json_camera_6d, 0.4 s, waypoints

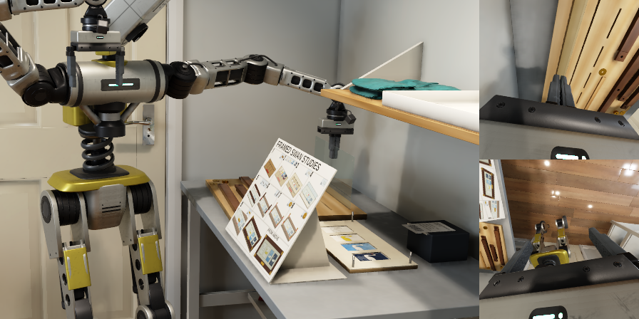R -349 -191 1711, -3 98 20, -82 9 -57, 110. L 313 -16 2341, -5 98 19, -98 -1 -21, 2. Base. Camera 600, 3 -98 -20
{"right": {"position": [-0.349, -0.191, 1.711], "rotation": [0.575, 0.179, -0.798, -0.818, 0.095, -0.568], "gripper": 0.110}, "left": {"position": [0.313, -0.016, 2.341], "rotation": [0.202, 0.201, -0.959, -0.978, -0.011, -0.208], "gripper": 0.002}, "base": [0.000, 0.000, 0.000]}

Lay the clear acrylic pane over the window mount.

{"right": {"position": [-0.349, -0.191, 1.711], "rotation": [0.575, 0.179, -0.798, -0.818, 0.095, -0.568], "gripper": 0.110}, "left": {"position": [0.312, -0.053, 2.331], "rotation": [0.203, 0.201, -0.958, -0.978, -0.008, -0.209], "gripper": 0.000}, "base": [0.000, 0.000, 0.000]}
